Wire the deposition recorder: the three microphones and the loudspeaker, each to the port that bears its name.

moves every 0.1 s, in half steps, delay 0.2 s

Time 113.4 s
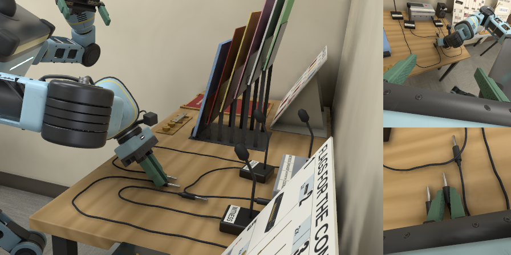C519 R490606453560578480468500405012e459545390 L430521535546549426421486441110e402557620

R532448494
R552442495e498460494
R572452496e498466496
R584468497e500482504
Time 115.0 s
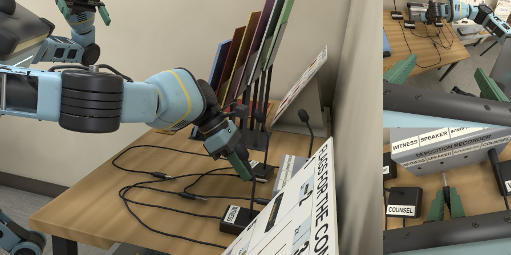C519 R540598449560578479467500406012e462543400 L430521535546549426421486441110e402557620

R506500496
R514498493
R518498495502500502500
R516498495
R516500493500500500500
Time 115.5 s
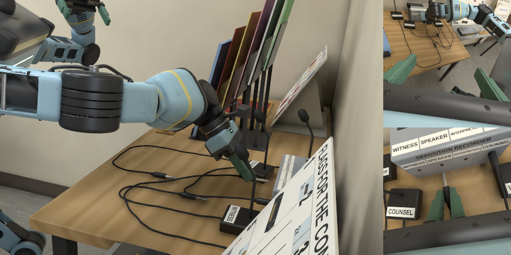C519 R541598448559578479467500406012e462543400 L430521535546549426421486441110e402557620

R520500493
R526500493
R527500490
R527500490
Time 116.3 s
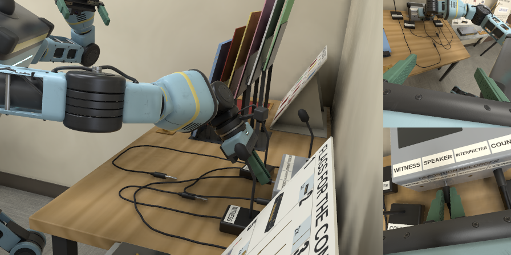C519 R549598445558579479467500406012e463544404 L429521535546549426421486441110e402557620

R522498493
R506496498
R498496500
R496496500e502488494
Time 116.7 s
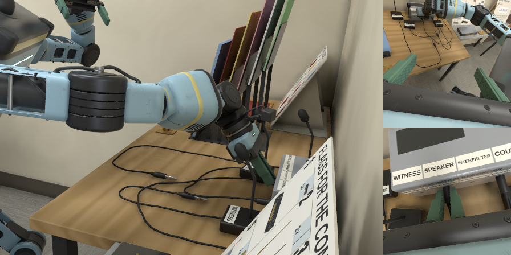C519 R552599444558579480467500406012e463544405 L429521535546549426421486441110e402557620

Re502490498
hold
hold
hold
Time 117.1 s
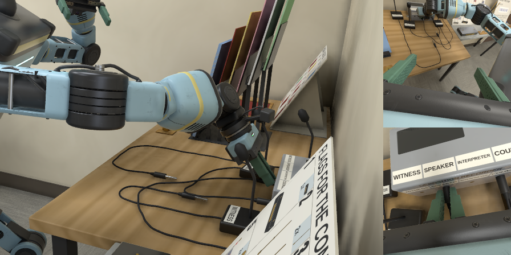C519 R552599444559578480467500405012e463543404 L430521535546549426421486441110e402557620

R496496502500502500522
hold
R498498500
hold
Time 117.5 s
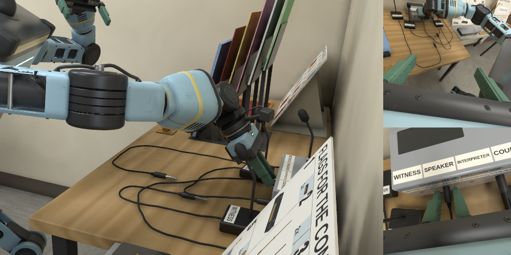C519 R551598444559578480467501406034e463543405 L430521535546549426421486441110e402557620

R492492502
R474476507
R451464515
R427466520
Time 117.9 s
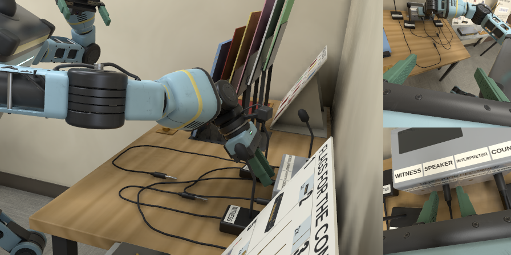C519 R549596445559578480467500406034e463541403 L430521535546549426421486441110e402557620

R409478525
R401494528
R397502528e493488478
R395504528
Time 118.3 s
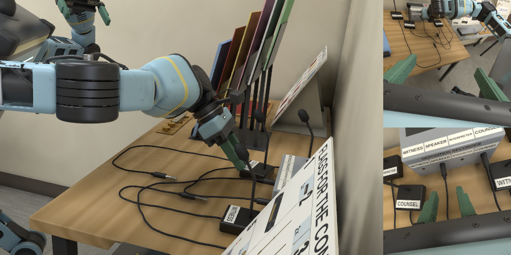C519 R531591450559578480467501406034e461538396 L430521535546549426421486441110e402557620

R395502526
R395502526
R397500528500500502500e502494508
R395500528
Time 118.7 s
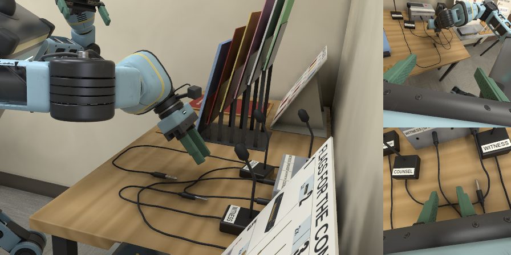C519 R508591457559578479467500406034e460537394 L430521535546549426421486441110e402557620

R399510528
R405528526500502502500
R421538523e510514535
R447536515500500502500e508496530
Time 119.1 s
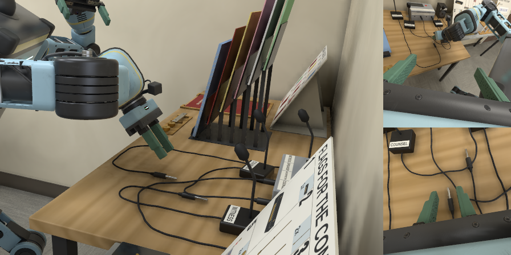C519 R487593463559578480467501406034e462538399 L430521535546549426421486441110e402557620

R470526508e503492524
R488512503e501496512
Re500496502
hold
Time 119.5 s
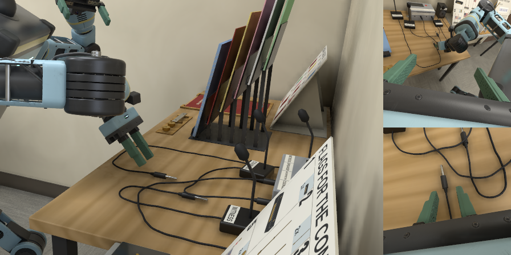C519 R479598465559578480467500406034e463538403 L430521535546549426421486441110e402557620

R500500500
R508504500500500500495
R522510499
R532518496498500502500
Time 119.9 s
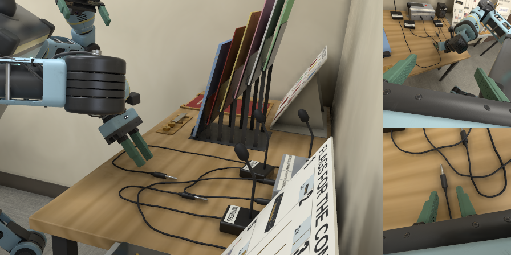C519 R479599465559578480467500406034e463537404 L430521535546549426421486441110e402557620

R532524494
R526528495500500500500
R520528495
R514520495
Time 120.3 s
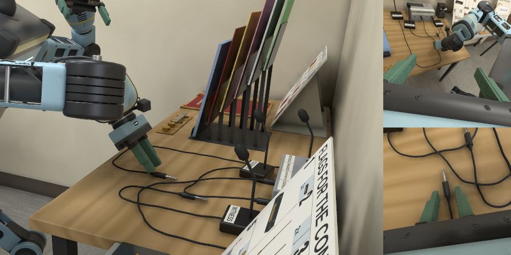C519 R485603464558579479467499406029e463539403 L430521535546549426421486441110e402557620

hold
R502502500
hold
hold
